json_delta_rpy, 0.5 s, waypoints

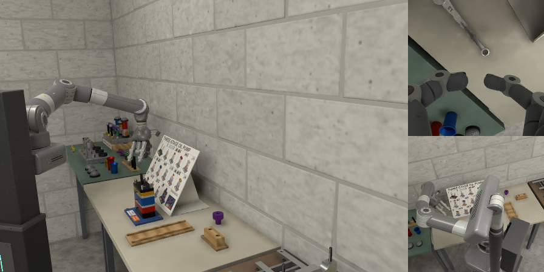R 675 -184 123, -1 -1 -100, -100 0 1, 21, tips 0 -23 158, 30 123 158, 0 21 160, -30 123 158. Base. Camera -1094 -1045 645, 94 27 -21, 27 -96 -3

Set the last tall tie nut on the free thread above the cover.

{"arm": {"position": {"x": 56.1, "y": -18.4, "z": -67.3}, "rotation": {"roll": -0.6, "pitch": 0.9, "yaw": 0.0}, "thumb": {"thumb_x": 0.0, "thumb_y": -0.3, "thumb_z": 0.1}, "index": {"index_x": 0.0, "index_y": 2.1, "index_z": -2.1}, "middle": {"middle_x": 0.0, "middle_y": -0.1, "middle_z": -0.1}, "ring": {"ring_x": 0.0, "ring_y": 2.1, "ring_z": -2.1}}, "base": {"forward": 0.1, "left": 0.0, "turn_left": 0.0}}
